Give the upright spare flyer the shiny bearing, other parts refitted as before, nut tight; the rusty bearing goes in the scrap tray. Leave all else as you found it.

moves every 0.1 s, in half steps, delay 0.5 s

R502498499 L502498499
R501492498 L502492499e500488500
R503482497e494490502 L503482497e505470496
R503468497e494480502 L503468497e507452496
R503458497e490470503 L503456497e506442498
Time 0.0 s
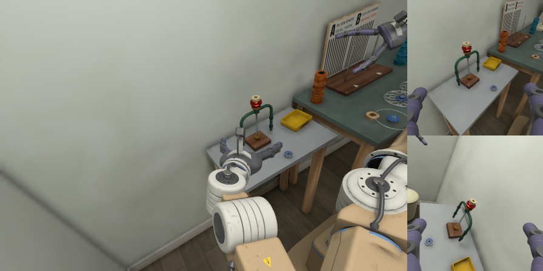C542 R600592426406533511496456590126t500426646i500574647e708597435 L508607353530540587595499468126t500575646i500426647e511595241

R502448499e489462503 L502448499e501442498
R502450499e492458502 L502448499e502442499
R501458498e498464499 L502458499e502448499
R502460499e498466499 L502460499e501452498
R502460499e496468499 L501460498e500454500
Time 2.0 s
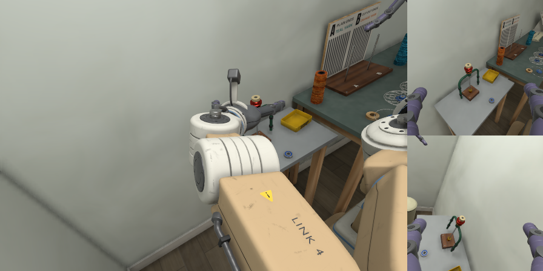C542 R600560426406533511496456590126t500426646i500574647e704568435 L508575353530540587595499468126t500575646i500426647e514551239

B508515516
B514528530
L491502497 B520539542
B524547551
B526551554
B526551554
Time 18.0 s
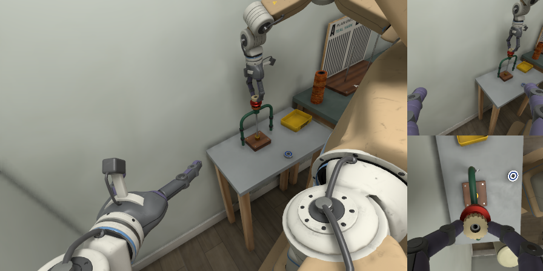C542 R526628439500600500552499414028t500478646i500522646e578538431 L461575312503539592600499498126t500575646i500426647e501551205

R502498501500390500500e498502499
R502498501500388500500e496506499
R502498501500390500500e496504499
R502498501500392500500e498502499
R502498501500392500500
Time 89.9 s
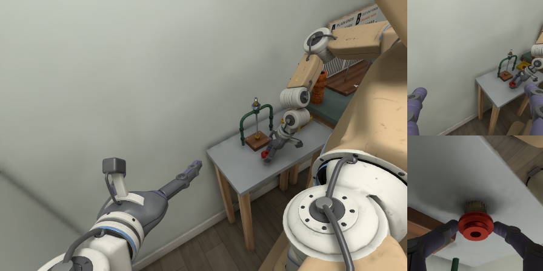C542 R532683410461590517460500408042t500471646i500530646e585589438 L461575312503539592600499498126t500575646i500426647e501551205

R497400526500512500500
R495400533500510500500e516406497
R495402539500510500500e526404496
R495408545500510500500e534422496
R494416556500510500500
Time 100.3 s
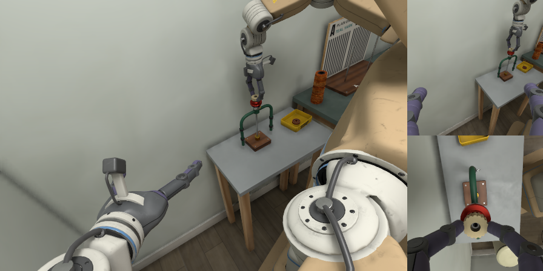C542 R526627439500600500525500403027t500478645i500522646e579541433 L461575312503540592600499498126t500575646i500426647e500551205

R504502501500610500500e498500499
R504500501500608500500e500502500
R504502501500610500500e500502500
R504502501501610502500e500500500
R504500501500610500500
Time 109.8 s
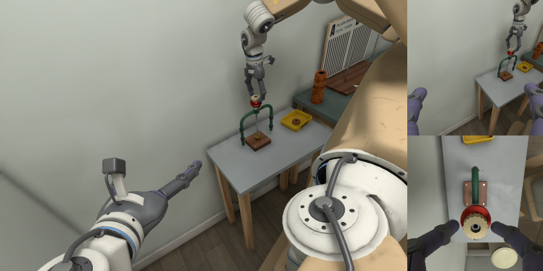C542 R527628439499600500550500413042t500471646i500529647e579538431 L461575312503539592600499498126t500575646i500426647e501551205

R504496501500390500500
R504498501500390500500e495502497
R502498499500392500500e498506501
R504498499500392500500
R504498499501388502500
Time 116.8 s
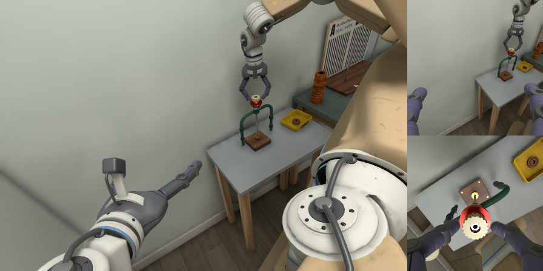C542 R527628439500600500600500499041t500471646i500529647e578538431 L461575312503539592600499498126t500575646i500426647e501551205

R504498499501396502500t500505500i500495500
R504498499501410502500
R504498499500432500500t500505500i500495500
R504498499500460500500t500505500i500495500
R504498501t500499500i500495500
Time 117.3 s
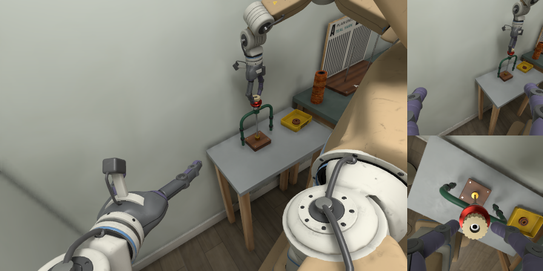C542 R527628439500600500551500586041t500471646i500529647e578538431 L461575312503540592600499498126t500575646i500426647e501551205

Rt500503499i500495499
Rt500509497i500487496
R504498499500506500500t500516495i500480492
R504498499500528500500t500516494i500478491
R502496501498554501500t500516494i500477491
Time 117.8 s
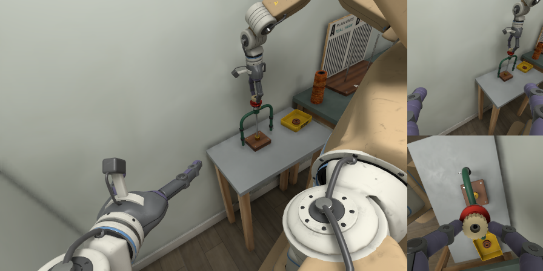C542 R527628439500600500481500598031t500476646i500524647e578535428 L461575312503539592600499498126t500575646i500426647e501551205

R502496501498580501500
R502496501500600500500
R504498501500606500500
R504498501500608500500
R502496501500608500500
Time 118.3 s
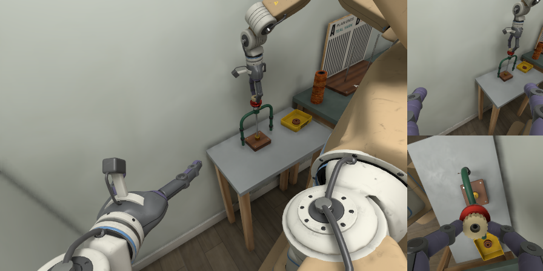C542 R527628439500600500490500599028t500478646i500522646e578535429 L461575312503540592600499498126t500575646i500426647e501551205

R502496499500608500500
R504496499500608500500
R504498501500608500500e496506501
R502498501500608500500e494496495
R502496499500606500500
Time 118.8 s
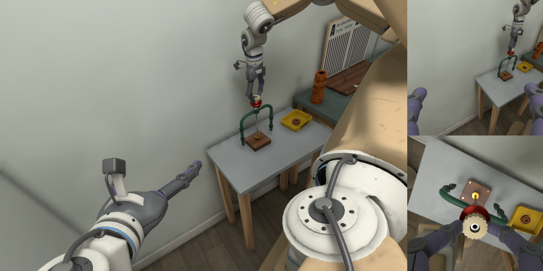C542 R527628439500600500579501562027t500478646i500522646e579541433 L461575312503539592600499498126t500575646i500426647e501551205

R504496501500608500500e495500497
R504498501500608500500
R504498499500606500500e495500497
R504496501500610500500e496496495
R504496501500608500500e495502497
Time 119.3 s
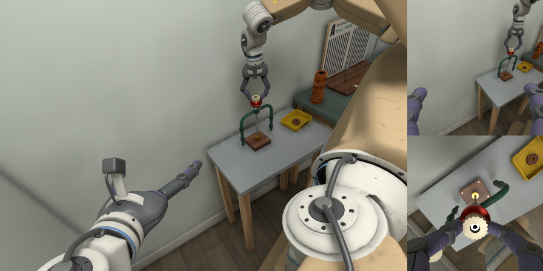C542 R527628439500600500594500465027t500478646i500522646e579543434 L461575312503539592600499498126t500575646i500426647e501551205

R504496501500610500500e495500497
R504498501500608500500e497498497
R504498501500610500500e497498497
R504496501500608500500e497498497
R504496499500604500500t500512496i500483494e498502499
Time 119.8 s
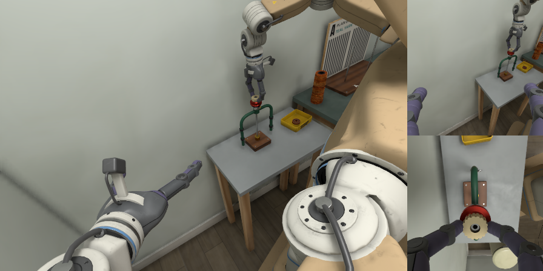C542 R527629439500600500519500402027t500478646i500522646e579543434 L461575312503540592600499498126t500575646i500426647e501551205

R504496499500592500500t500504499i500494498
R502498501500566500500t500499500i500501500e497496497
R502498499500512500500t500497500i500503500
R504496499500460500500t500495500i500504500
R504498501500426500500t500494500i500505500
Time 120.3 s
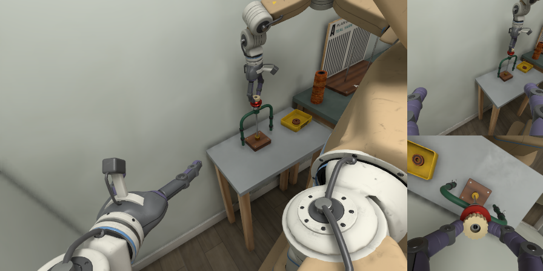C542 R527629439500600500426500432027t500478646i500522646e579543433 L461575312503540592600499498126t500575646i500426647e501551205

R502498499501408502500t500496500
R502498499500400500500i500502500
R504498499500396500500
R504498499500398500500e499500498
R504496501500398500500
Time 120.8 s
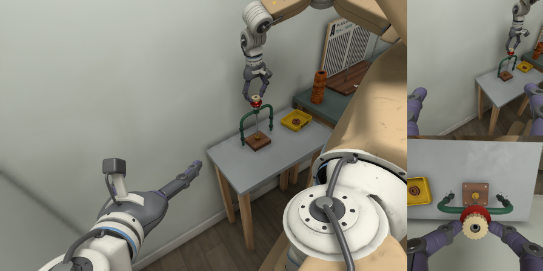C542 R527628439500600500413500451034t500474646i500525647e578542433 L461575312503539592600499498126t500575646i500426647e501551205

R502498501500398500500e498504501
R502498499500398500500
R504498499500398500500e498502499
R504496499500400500500
R504498501500398500500e498500499
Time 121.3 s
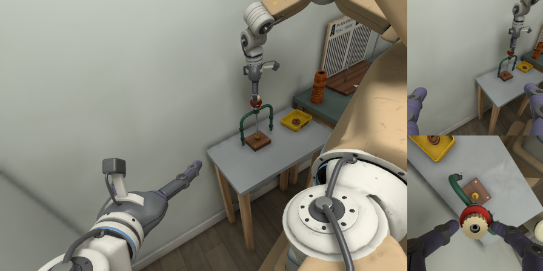C542 R527629439500600500496500400042t500470646i500529647e578539431 L461575312503540592600499498126t500575646i500426647e501551205

R502498501501402502500t500505500i500495500e499506502
R502498501498416501500
R504498499500434500500t500505500i500495500e498502499
R504496499501464502500t500505500i500495500
R504498499500488500500t500504500i500495500
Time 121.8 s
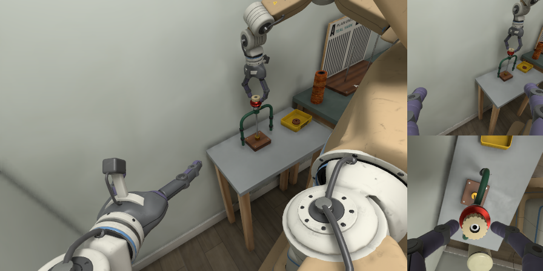C542 R527628439500600500580500440042t500470646i500529647e578538431 L461575312503540592600499498126t500575646i500426647e501551205

Rt500501500i500499500
Rt500506498i500491497
R504498501500504500500t500513495i500480492
R504498501500516500500t500525489i500465482
R502498499500530500500t500535481i500452469
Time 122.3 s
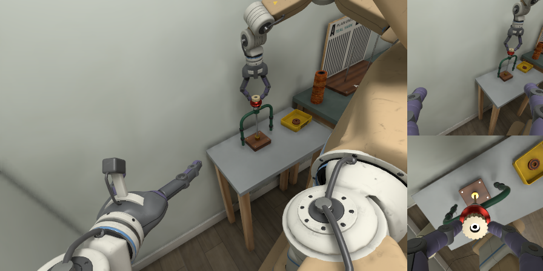C542 R527628439500600500600500494031t500476646i500524647e579539432 L461575312503540592600499498126t500575646i500426647e501551205

R502498499501542502500
R504496501501550502500i500452469
R504496501500552500500t500534482
R504496499500552500500
R504496499500552500500
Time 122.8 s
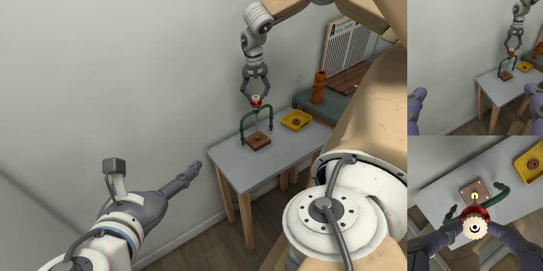C542 R527629439500600500599500487027t500478645i500521646e578540432 L461575312503540592600499498126t500575646i500426647e501551205

R504496499500554500500
R504496499500554500500
R504496499500552500500e498502499
R504496501500552500500
R502496499500552500500e498500499
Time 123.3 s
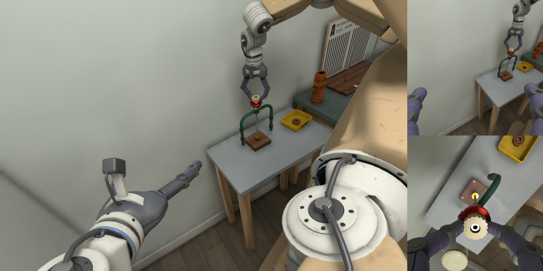C542 R527629439500600500585500448026t500479645i500521646e579542433 L461575312503539592600499498126t500575646i500426647e501551205

R504496499500552500500
R504496499500552500500e499494496
R502496501500552500500
R502496499500552500500
R504496499501554502500e499496498
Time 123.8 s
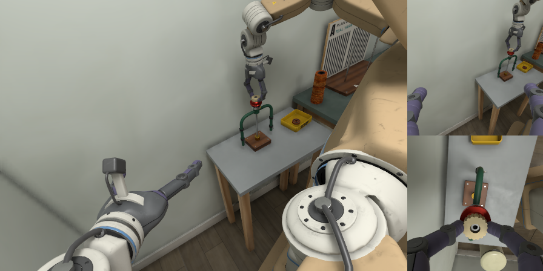C542 R527629439500600500544500410026t500479645i500521646e579543434 L461575312503539592600499498126t500575646i500426647e501551205

R504496501501552502500
R502496501500552500500
R502496501500552500500
R504498499500484500500
hold
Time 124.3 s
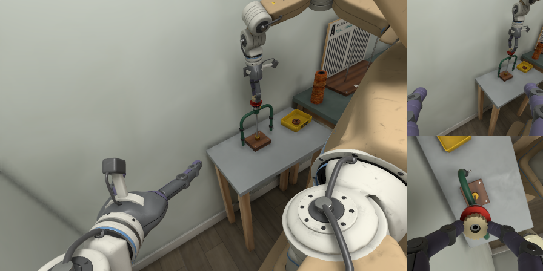C542 R527629439500600500501500400026t500479645i500521646e578544434 L461575312503539592600499498126t500575646i500426647e501551205

R510498497500488500500
hold
hold
R508498500500510500500
R508498500500520500500
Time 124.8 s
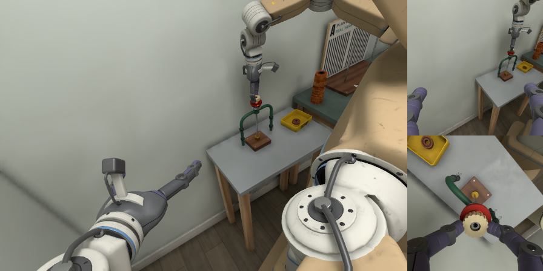C542 R526629439500600500478500402026t500479645i500521646e579543434 L460575313503540592600498498126t500575646i500426647e501551205

R508498500499514498500
hold
hold
R510498497502506499500
R510498497500510500500e496492495
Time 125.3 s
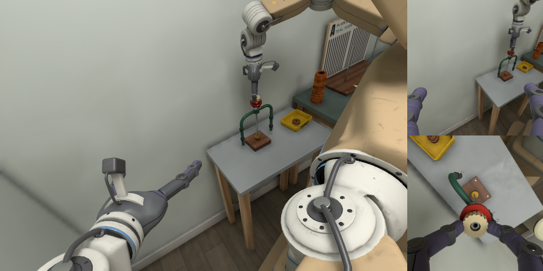C542 R526629439499600500475500403026t500479645i500521646e579543434 L461575312503540592600499498126t500575646i500426647e501551205

R508498498499508498500
hold
hold
R510498497500500500500
hold
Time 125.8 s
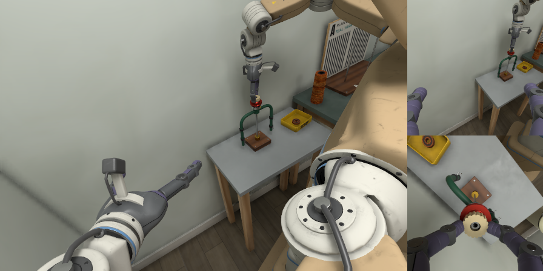C542 R526629439499600500466500406026t500479645i500521646e579543434 L461575312503540592600499498126t500575646i500426647e501551205

hold
R504498499500500500500
hold
hold
hold
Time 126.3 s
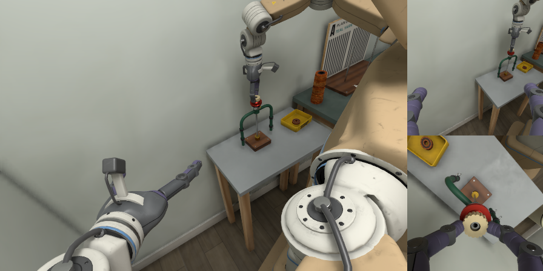C542 R526629439499600500465500406026t500479645i500521646e579543434 L461575312503540592600499498126t500575646i500426647e501551205

R502498499500500500500
hold
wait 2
Rt500533483i500454471
Rt500517494i500475490
Rt500499500i500500501
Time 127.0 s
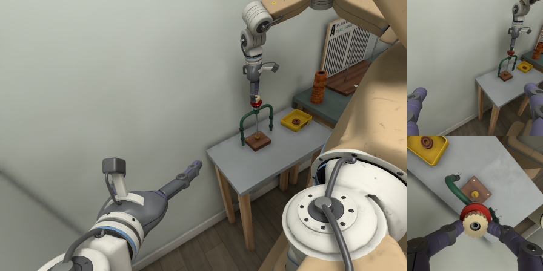C542 R526629439499600500465500406025t500479645i500521646e579543433 L461575312503540592600499498126t500575646i500426647e501551205

Rt500498500i500502500
Rt500496500i500504500
Rt500495500i500506500
Rt500495500
Rt500497500
Ri500502500
R506490500501504502500t500491500i500510500
R510476497504506505500
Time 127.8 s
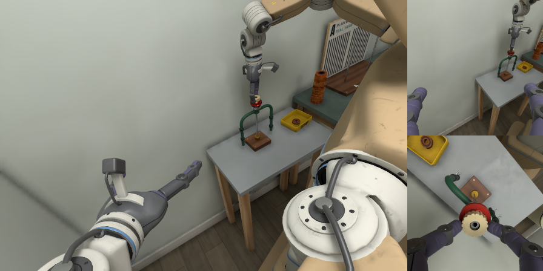C542 R526629439499600500465500406033t500475645i500524646e578543433 L461575312503540592600499498126t500575646i500426647e501551205

R512460492506508513500i500508500
R515448487510510520500
R518444478511510524500
R522444468511512524500e560460505
R525452459511512524500e553458497
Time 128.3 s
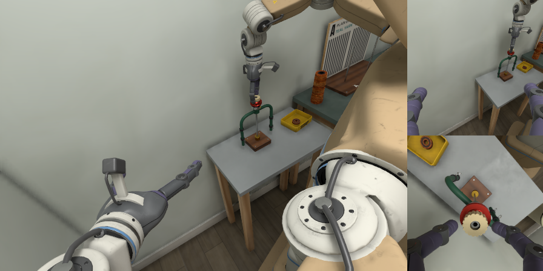C542 R526627439498600501463500407050t500466646i500532647e579542434 L461575312503540592600499498126t500575646i500426647e501551205

R530460453511510522500e545468497
R525472459507508517500e531482499
R521484471503506511500e518488497
R514492483502504506500e508494498
hold
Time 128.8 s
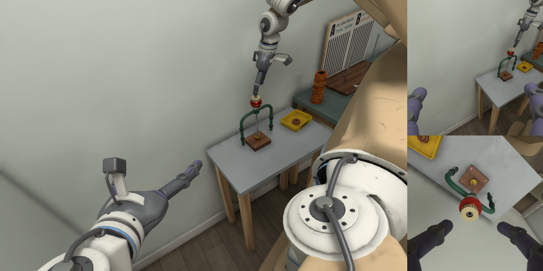C542 R530613432477596514453501412059t500462646i500538646e597532437 L461575312503539592600499497126t500575646i500426647e501551205

R504498499500500500500
hold
hold
hold
hold
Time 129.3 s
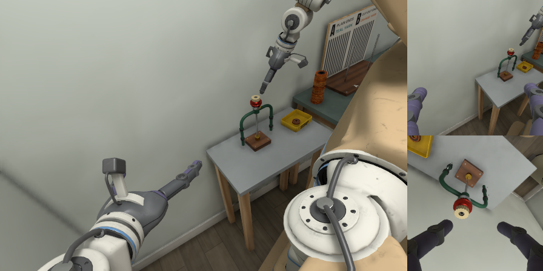C542 R534608425468593519449500414059t500462646i500538646e602529436 L461575312503540592600499498126t500575646i500426647e500551205

hold
hold
hold
hold
hold
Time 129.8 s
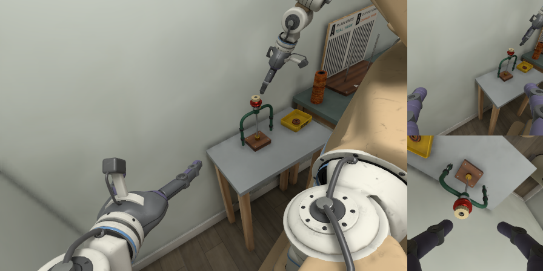C542 R534608425468593519449500414059t500462646i500538646e602529436 L461575312503540592600499498126t500575646i500426647e500551205

hold
hold
hold
hold
hold
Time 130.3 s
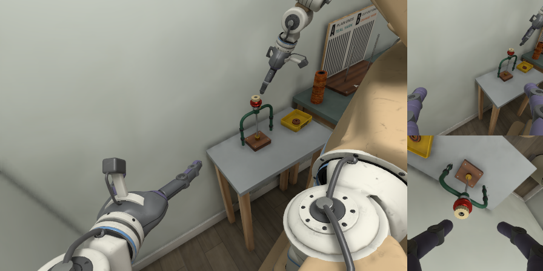C542 R534609425468593519449500414059t500462646i500538646e602529436 L461575312503540592600499498126t500575646i500426647e500551205

done
